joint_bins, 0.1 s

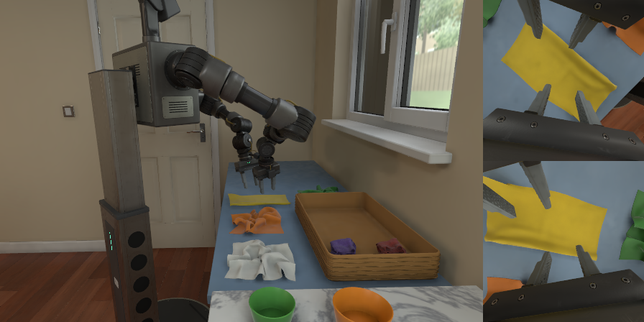R joints 55 35 -86 102 -64 -37 69, 463 -189 874, 20 13 -97, 95 -25 16, 48. L joints 72 -6 -113 75 -51 -12 65, 452 -89 875, 3 -24 -97, -97 23 -9, 48. Torso joints 894. Base. Camera -448 -1094 1299, 63 75 -22, 76 -65 -2

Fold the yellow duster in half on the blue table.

126 127 130 130 126 126 144 111 130 125 125 118 128 140 114 111 128 128 128 128
